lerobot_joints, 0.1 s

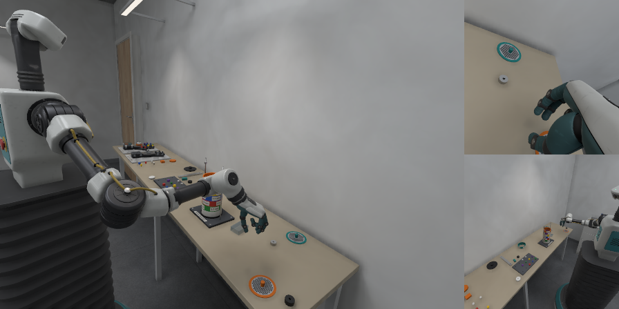R joints 1 59 87 29 -63 51, 429 -628 137, 1 -2 -100, 69 -72 2, 27, tips 15 26 124, 23 68 126, 6 68 125, -10 40 66, -21 39 60. Torso joints 405. Base. Camera -201 -990 609, 77 58 -26, 62 -78 7
{"j1.pos": 0.6, "j2.pos": 58.6, "j3.pos": 87.4, "j4.pos": 29.2, "j5.pos": -62.5, "j6.pos": 51.5, "grip.pos": 28, "thumb_x.pos": 14.9, "thumb_y.pos": 26.2, "thumb_z.pos": 124.3, "index_x.pos": 23.3, "index_y.pos": 68.2, "index_z.pos": 125.7, "middle_x.pos": 6.1, "middle_y.pos": 68.1, "middle_z.pos": 125.2, "ring_x.pos": -9.6, "ring_y.pos": 40.3, "ring_z.pos": 65.7, "little_x.pos": -21.2, "little_y.pos": 38.9, "little_z.pos": 59.6, "t1.pos": 404.6, "forward.pos": 0.0, "left.pos": 0.0, "turn_left.pos": 0.0}

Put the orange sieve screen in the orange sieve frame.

{"j1.pos": -0.1, "j2.pos": 58.7, "j3.pos": 79.9, "j4.pos": 28.3, "j5.pos": -59.6, "j6.pos": 55.4, "grip.pos": 29, "thumb_x.pos": 14.6, "thumb_y.pos": 25.5, "thumb_z.pos": 124.4, "index_x.pos": 23.3, "index_y.pos": 68.6, "index_z.pos": 125.8, "middle_x.pos": 6.1, "middle_y.pos": 68.6, "middle_z.pos": 125.3, "ring_x.pos": -9.7, "ring_y.pos": 40.3, "ring_z.pos": 65.8, "little_x.pos": -21.0, "little_y.pos": 38.9, "little_z.pos": 59.8, "t1.pos": 404.6, "forward.pos": 0.2, "left.pos": 0.1, "turn_left.pos": 0.0}
